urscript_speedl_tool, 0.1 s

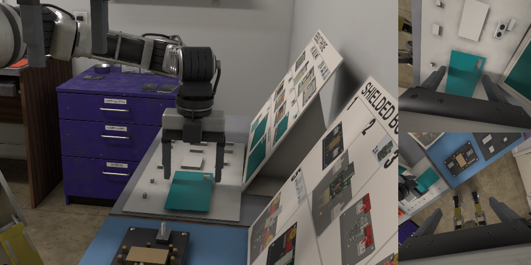R -166 109 617, 0 100 0, -45 0 -89, 110. L 1 368 809, 0 100 0, 100 0 -8, 85. Base. Camera 394, 1 33 94, 100 -3 0

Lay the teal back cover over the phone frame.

speedl(in_tool([0.000, 0.000, 0.000, 0.00, 0.00, 0.00]), a=5) # right
rq_move(0) # right
speedl(in_tool([0.000, -0.005, 0.035, 0.00, 0.00, 0.00]), a=5) # left
rq_move(58) # left
set_base([0.000, 0.000, 0.00])
